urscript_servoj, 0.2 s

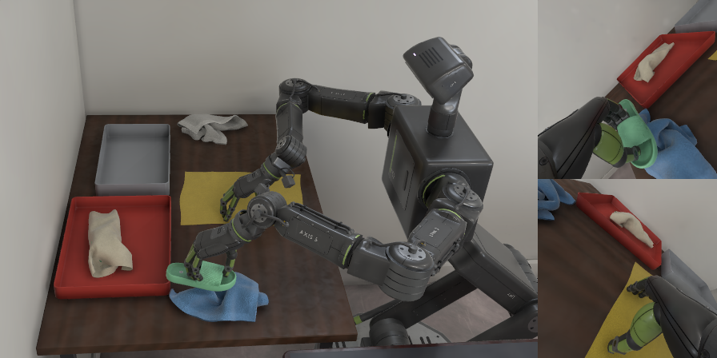R joints 85 34 -90 118 -134 85 -95, 475 -73 813, 2 0 -100, 100 1 2, 95, tips 16 -7 124, 21 102 126, 4 104 125, -13 104 121, -28 103 103. L joints 105 55 -98 93 80 -59 31, 584 261 924, 5 -2 -100, -98 21 -5, 37, tips 15 -16 125, 21 -70 125, 4 -66 125, -13 -77 122, -27 -64 109. Torso joints 281. Base. Camera 640 1392 1935, -12 -82 -56, -99 11 6
servoj([1.4784, 0.5888, -1.5772, 2.0516, -2.3308, 1.4856, -1.6562]) # right
rq_move(3) # right
set_thumb([0.016, -0.007, 0.124]) # right
set_index([0.021, 0.102, 0.126]) # right
set_middle([0.004, 0.104, 0.125]) # right
set_ring([-0.013, 0.104, 0.121]) # right
set_little([-0.028, 0.103, 0.103]) # right
servoj([1.8394, 0.9534, -1.7050, 1.6290, 1.3952, -1.0279, 0.5428]) # left
rq_move(156) # left
set_thumb([0.015, -0.016, 0.125]) # left
set_index([0.021, -0.070, 0.125]) # left
set_middle([0.004, -0.066, 0.125]) # left
set_ring([-0.013, -0.077, 0.122]) # left
set_little([-0.027, -0.064, 0.109]) # left
set_torso([0.281])
set_base([0.000, 0.000, 0.0000])

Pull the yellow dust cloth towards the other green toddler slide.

servoj([1.4763, 0.4904, -1.5800, 2.0055, -2.3407, 1.5198, -1.6159]) # right
rq_move(4) # right
set_thumb([0.017, -0.006, 0.123]) # right
set_index([0.021, 0.104, 0.125]) # right
set_middle([0.005, 0.104, 0.125]) # right
rq_move(195) # left
set_thumb([0.016, -0.030, 0.122]) # left
set_index([0.021, -0.062, 0.124]) # left
set_middle([0.004, -0.064, 0.125]) # left
set_ring([-0.013, -0.076, 0.122]) # left
